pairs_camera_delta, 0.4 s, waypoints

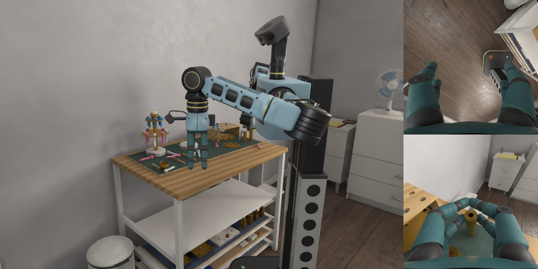R 343 -64 1958, 31 11 95, 94 9 -32, 0, tips 19 -8 127, 19 3 125, -19 16 131, -19 -16 130. L -11 63 823, 1 96 28, 1 -28 96, 112, tips 19 66 131, 19 -66 131, -19 -66 131, -19 66 131. Base. Camera 606, 0 -96 -28

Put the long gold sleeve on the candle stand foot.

R: position x=+0 y=-8 z=-3 grip=+14 thumb thumb_x=+0 thumb_y=-8 thumb_z=+3 index index_x=+0 index_y=+11 index_z=+4 middle middle_x=+0 middle_y=-4 middle_z=-1 ring ring_x=+0 ring_y=+3 ring_z=-1 | L: position x=+0 y=+0 z=+0 | base forward=+0 left=+0 turn_left=+0.0
